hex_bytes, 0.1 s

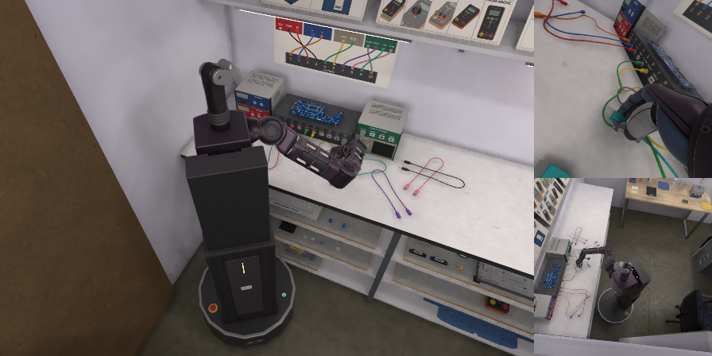R 272 1281 1189, -13 99 -4, -40 -1 91, 10, tips 13 31 103, 17 53 106, 3 52 106, -10 47 102, -23 48 92. Base. Camera 2125, -2 76 65, 100 3 0

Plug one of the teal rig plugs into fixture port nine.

7ED8857B97BE7F09F5FFF800800800800800800800800800800800800800800800800800800
